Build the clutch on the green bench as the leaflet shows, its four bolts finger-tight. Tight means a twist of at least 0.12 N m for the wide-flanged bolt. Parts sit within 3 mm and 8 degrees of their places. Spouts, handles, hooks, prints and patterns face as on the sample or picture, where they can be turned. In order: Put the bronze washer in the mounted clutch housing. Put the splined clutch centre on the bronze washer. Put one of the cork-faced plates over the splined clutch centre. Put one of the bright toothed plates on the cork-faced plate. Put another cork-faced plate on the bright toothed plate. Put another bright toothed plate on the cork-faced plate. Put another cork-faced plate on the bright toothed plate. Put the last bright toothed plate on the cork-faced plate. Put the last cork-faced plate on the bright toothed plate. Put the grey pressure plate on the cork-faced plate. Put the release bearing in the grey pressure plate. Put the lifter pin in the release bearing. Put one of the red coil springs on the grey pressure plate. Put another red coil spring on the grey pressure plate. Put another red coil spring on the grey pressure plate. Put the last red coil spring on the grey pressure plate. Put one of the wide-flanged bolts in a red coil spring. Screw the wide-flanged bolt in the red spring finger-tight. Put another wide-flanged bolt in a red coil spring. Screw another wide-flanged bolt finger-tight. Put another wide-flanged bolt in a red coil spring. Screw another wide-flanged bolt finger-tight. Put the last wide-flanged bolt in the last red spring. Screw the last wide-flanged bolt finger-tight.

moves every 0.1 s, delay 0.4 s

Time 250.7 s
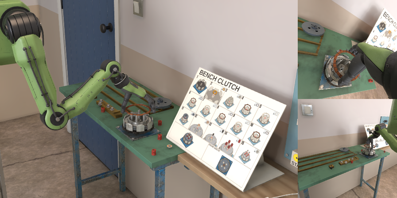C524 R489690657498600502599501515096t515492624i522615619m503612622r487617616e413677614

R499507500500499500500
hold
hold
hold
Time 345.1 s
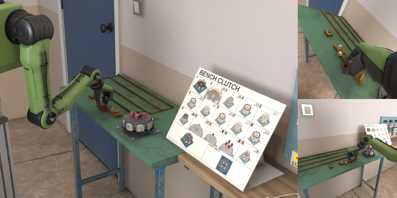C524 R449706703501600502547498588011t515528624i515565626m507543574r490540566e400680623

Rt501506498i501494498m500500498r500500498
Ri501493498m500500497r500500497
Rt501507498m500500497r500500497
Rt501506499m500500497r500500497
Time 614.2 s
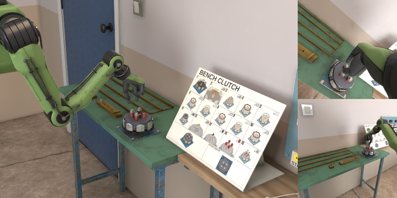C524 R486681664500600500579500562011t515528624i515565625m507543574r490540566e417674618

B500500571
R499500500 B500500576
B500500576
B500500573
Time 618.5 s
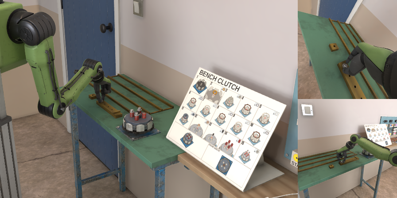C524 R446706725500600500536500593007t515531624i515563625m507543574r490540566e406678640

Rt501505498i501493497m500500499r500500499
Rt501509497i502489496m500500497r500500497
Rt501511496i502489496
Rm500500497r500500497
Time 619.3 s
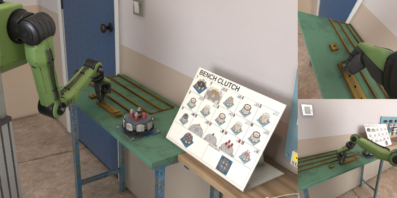C524 R446706725500600500535500593000t515535624i516558625m507543571r490540564e406678640

R500499500m500500497r500501497
R500497500
R500493500m500500497
R500488500m500501498r500501499
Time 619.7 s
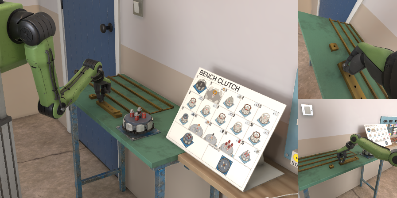C524 R446706725500600500535500593000t515536624i516558625m507544568r490540560e406678640

R500483500
R500473501
R500464501500499500500m500501499r500501499
R501456504
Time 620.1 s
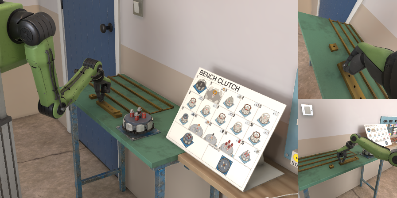C524 R446705725500600500535500593000t515536624i516558625m507544565r490541557e406678640

R503455508500499500500
R507463515
R509476520500500500500
R508488518
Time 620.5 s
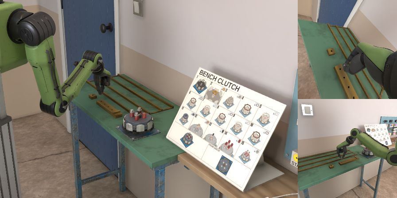C524 R446694725500600500535500594001t515536624i516558625m507545563r490542556e408676644

R505496513
R503499507
R501500502
R500500500
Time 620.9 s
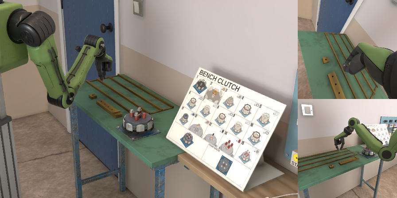C524 R448679731500600501534500594001t515536624i516558625m507546563r490543556e414672655

hold
hold
B500500494
B500500482
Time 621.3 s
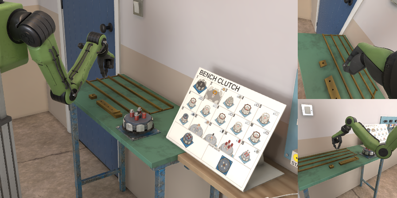C524 R450678734500600500534500594001t515536624i516558625m507546563r490543556e415670658

B500500467
R501500499 B500500454
B500500444
B500500436
B500500429
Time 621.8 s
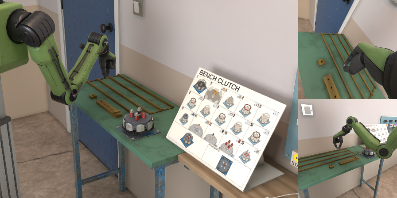C524 R453678731500600500537500593001t515536624i516558625m507546563r490543556e416670657

R500500499500501500500 B500500424
B500500421
B500500422
B500500425
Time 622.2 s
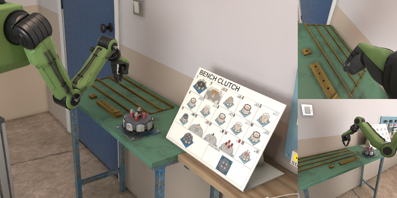C524 R470678714500600500552500585001t515536624i516558625m507546563r490543556e420670647

B500500430
B500500438
B500500447
R500499501 B500500459
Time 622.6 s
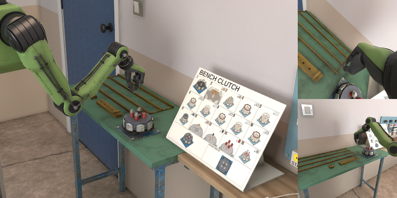C524 R488678685500600501571500571001t515536624i516558625m507546563r490543556e424670632

B500500471
R500500501 B500500485
R500500502500500500500
hold
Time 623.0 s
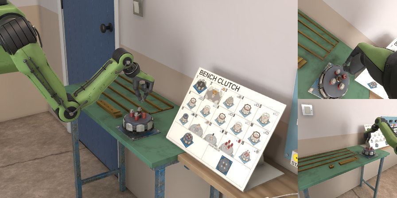C524 R496678662500600501582500557001t515536624i516558625m507546563r490543556e424670620

hold
R500500499
hold
hold
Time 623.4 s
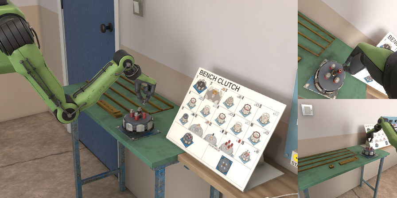C524 R498678657500600501584500554001t515536624i516558625m507546563r490543556e424670617

hold
R500501500
R500503499
R500505498
R500506498
R500506499
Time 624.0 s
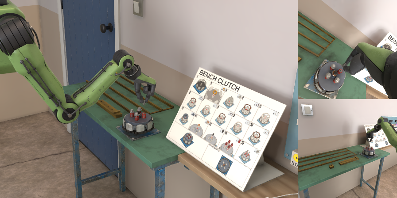C524 R498678657500600501584500554001t515536624i516558625m507546563r490543556e424670617

R500506499500500500500
R500506499
R500506499500501500500
R500505498
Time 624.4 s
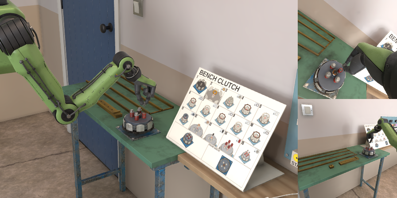C524 R498680656500600501584500554001t515536624i516558625m507546563r490543556e423671616

R500506498
R500506499
R500506500
R500506500
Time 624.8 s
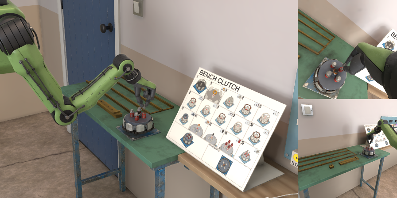C524 R498683656500600501585500553001t515536624i516558625m507546563r490543556e422672615

R500506500
R500505500
R500505500
R500506500
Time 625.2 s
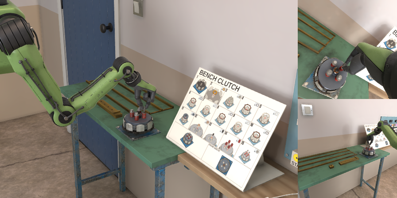C524 R498685656500600500585500553001t515536624i516558625m507546563r490543556e421672614

hold
R500502500
hold
hold
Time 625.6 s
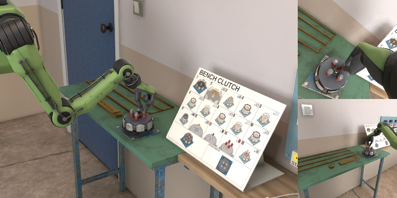C524 R498688656500600500585500553001t515536624i516558625m507546563r490543556e420673614

Rt502509497i501492497
R500500500499500501500t501504499i501496499
R499499500498499503500t500499500i500501500
R499499501497498505500t500498500i500502500
R498499502497498505500t500497500i500502500
R498498502497497505500t500496500i500503500
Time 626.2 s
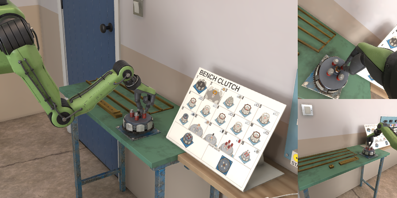C524 R498688656500600500585500553001t515535624i516557625m507546563r490543556e420673613

R498498502496497506500t500490500i499510500m500500502r500499503
R498498502496497506500i499512500m500498507r500499505
R498499502496496506500i499508500m500499504r500499505
R498498502496496505500t500497501m499499507r500499506
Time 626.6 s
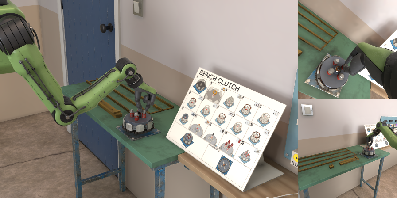C524 R497688656494600496583507555006t515533624i516561625m507546563r490543556e422671615

R498498502496496505500m499500506r500499505
R497498502496496505500r500499504
R493499500498496503500
R491500496i500499500m500500501
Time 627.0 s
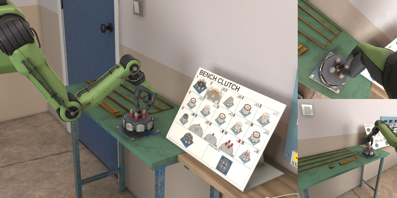C524 R496688656486598490579518558019t515524624i515572625m507544568r490541561e426669617

R496501492500503500500
R504500490500507500500
R508500488500509500500
R509500487500509500500
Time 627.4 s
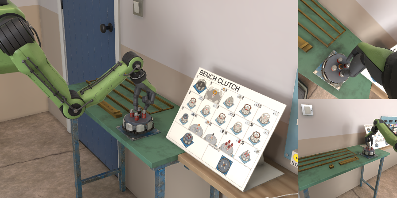C524 R494687656481597485575524562021t515522625i515572625m506544573r490540566e429667619

R509501494i499495500
R507500504500499500500i500495499
R500500513500493500500i500499500
R493500516500490500500
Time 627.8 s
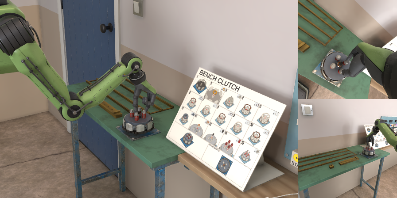C524 R495687653480597487580524555022t515522625i515575626m506544574r490540566e429668617

R488500508500492500500
R488500499500496500500
R495500493500502500500
R504500490500507500500
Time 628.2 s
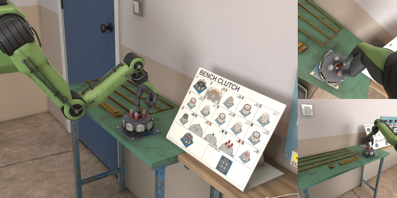C524 R496687655480597486578524557020t515522625i515571625m506544574r490540566e430667617

R509500488500509500500
R509500487500509501500
R509501493499505501500i499496499
R507500504500499500500i499495499
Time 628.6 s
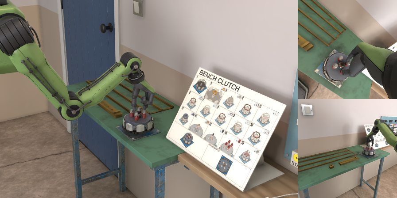C524 R493687655481597486577524560021t515522625i516573626m506544574r490540566e428668618

R501500514500493500500i500499500
R493500516500490500500
R488500508500492500500
R487500498
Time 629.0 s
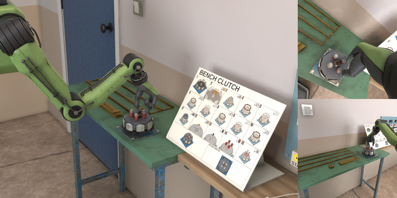C524 R497687652479597487581525553020t515522625i515571625m506544574r490540566e430668616

R495500492500502500500
R505500490500506500500
R509500488500509500500
R509500487500509500500i499496499
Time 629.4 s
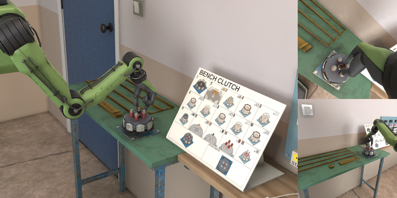C524 R494687656481597485575524561020t515522625i515572626m506544574r490540566e429667619

R509501493
R507500504500499500500i500495499
R500500514500493500500i500499500
R493500516500490500500
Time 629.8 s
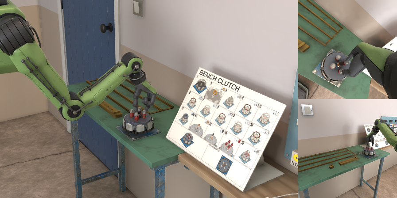C524 R495687653480597487580524555022t515522625i515575626m506544574r490540566e429668617

R488500508500492500500i500501500
R488500498
R495500492500502500500
R504500490500507500500
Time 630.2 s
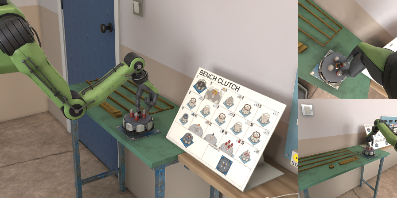C524 R496687655480597486578524558020t515522625i515571625m506544574r490540566e430667618

R509500488500509500500i499498500
R509500487500509500500i499496500
R509500494i499495500
R507500505500499501500
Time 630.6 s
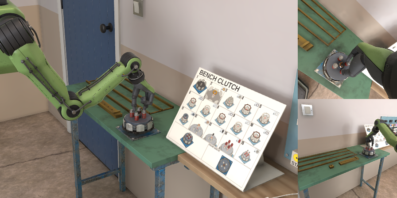C524 R493687655481597485577524560022t515522625i516574625m506544574r490540566e428668618

R501500514500493500500i500499500
R493500516500490500500
R487500508500491500500
R487500498500496500500
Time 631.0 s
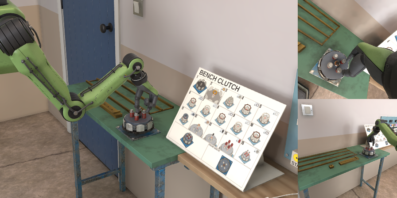C524 R497687652480597487582524553020t515522625i515571626m506544574r490540566e430668616

R495500492500502500500
R505500490500507500500
R509500488500509500500
R509501487500509500500
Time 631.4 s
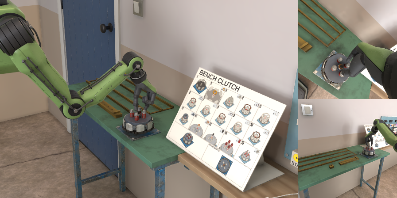C524 R494687656481597485575524562020t515522625i515571626m506544574r490540566e429667619

R509501493i499495499
R507500504500500500500i500495499
R501499514500493500500i500499500
R493500516500489500500
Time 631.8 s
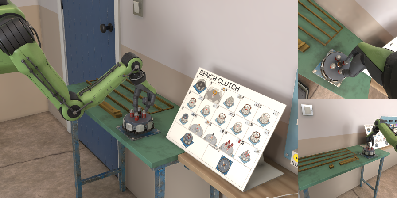C524 R495687653480597487580524555022t515522625i515575626m506544574r490540566e429668617

R488500508500492500500
R487500498
R495500492500502500500
R504500491500506500500
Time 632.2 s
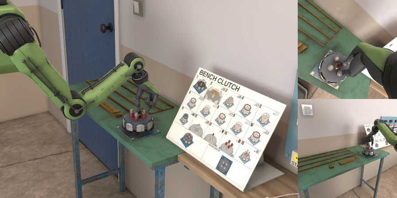C524 R496687655480597486578524558020t515522625i515571625m506544574r490540566e430667618

R506500493
hold
Ri499496499
Ri499495499
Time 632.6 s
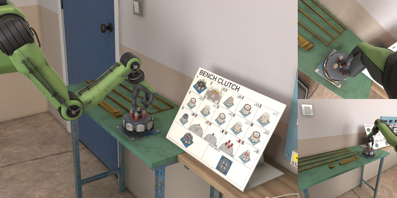C524 R493687655481597486577524560022t515522625i515574626m506544574r490540566e428668618

hold
R501501496500502500500i500494499
R504500492500505500500i500494499
R506500489499507501500i500493499
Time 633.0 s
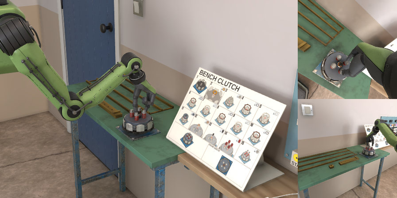C524 R494687654481597486578524558022t515522625i515574626m506544574r490540566e428668617

R508501495499504501500
R507500505500499500500i500494499
R500499514500493500500i500501500
R492500516500490500500i500503501
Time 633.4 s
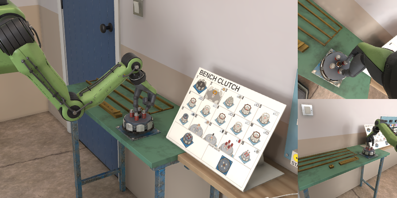C524 R495687653480597487581524554022t515522625i515574626m506544574r490540566e429668617

R487500508500492500500
R488500498
R496500492500503500500
R505500490500507500500
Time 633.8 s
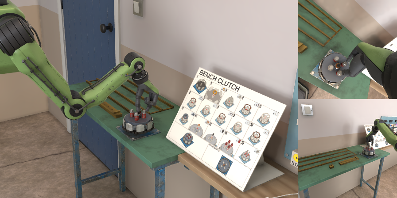C524 R496687655480597486578525558019t515522625i515569625m506544574r490540566e431667618

R509501487500509500500
R509501487500508500500i499496499
R509501494
R507500505500499500500i500495499
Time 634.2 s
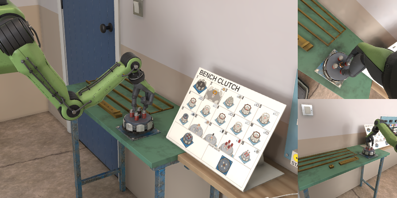C524 R493687655481597486577524559022t515522625i516574626m506544574r490540566e428668618

R500499514500493500500i500499500
R492499516500490500500
R487500507500492500500i500501500
R488500498
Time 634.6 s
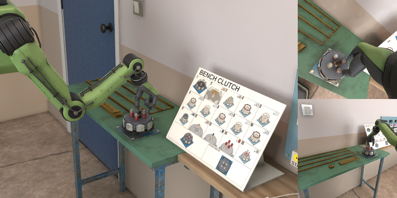C524 R497687652480597487581524553020t515522625i515571625m506544574r490540566e430668616

R496500492500503500500
R505500490500507500500
R509501489500509500500
R510501488500509500500i499499500
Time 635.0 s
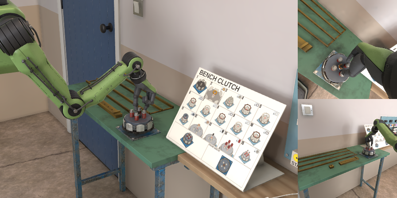C524 R493687656481597485575524562020t515522625i515571625m506544574r490540566e429667619

R509501494500504501500
R507500504500498500500i499497500
R500499514500492500500i500499500
R492500516500490500500
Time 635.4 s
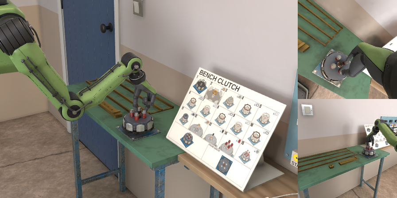C524 R495687653480597487580524554022t515522625i515574626m506544574r490540566e429668617

R487500507500492500500
R488500498500497500500
R496500492500503500500
R505500490500507500500
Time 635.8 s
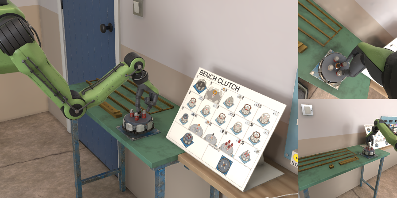C524 R496687655480597486578524558020t515522625i515572626m506544574r490540566e431667618

R509501488500509500500
R509501487500509500500
R509501494i499496499
R507500505500499501500i499496499
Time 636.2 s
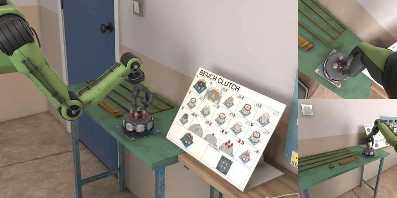C524 R493687655481597486577524559021t515522625i516573626m506544574r490540566e428668618

R499499515500492500500i500499500
R492500516500489500500
R487500507500492500500
R488500498
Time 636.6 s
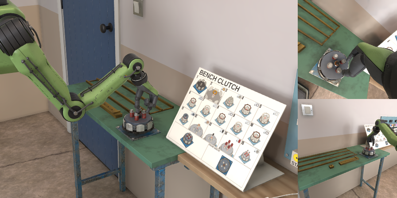C524 R497687652480597487582524552020t515522625i515571625m506544574r490540566e430668616

R497500492500503500500
R506500490500507500500
R509500487500509500500
R508501487500509500500
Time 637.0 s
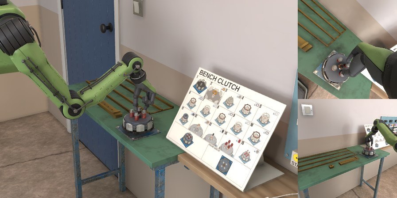C524 R493687656481597485575524562020t515522625i515571625m506544574r490540566e429667619

R508501495500504500500i499496499
R507500506500499500500i499496499
R500499514500493500500i500499500
R492500515500490500500
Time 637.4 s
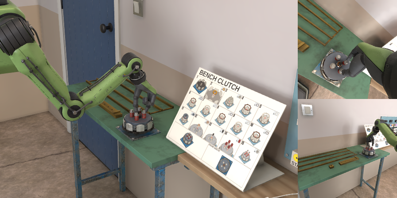C524 R495687653480597487580524554022t515522625i515575626m506544574r490540566e429668617

R487500507500492500500
R488500498
R497500492500503500500
R505500490500507500500
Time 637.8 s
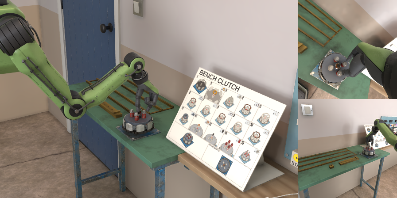C524 R496687655481597486578524558020t515522625i515571625m506544574r490540566e430667618

R509500488500509501500
R509501488500508501500
R509501494
R507500505500499500500
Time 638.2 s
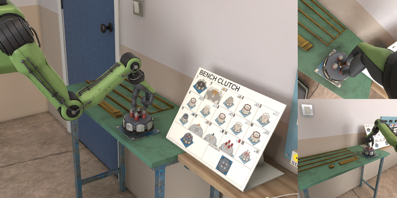C524 R493687655481597486577524559020t515522625i516572625m506544574r490540566e428668618

R500499514500492500500
R492500515500489500500
R488500507500492500500
R488500498
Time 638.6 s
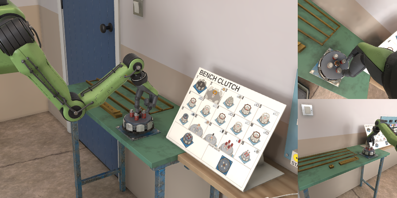C524 R497687652479597487581524553020t515522625i515572625m506544574r490540566e430668616

R496500492500503500500
R505500490500507500500
R509501488500509500500
R509501488500509500500
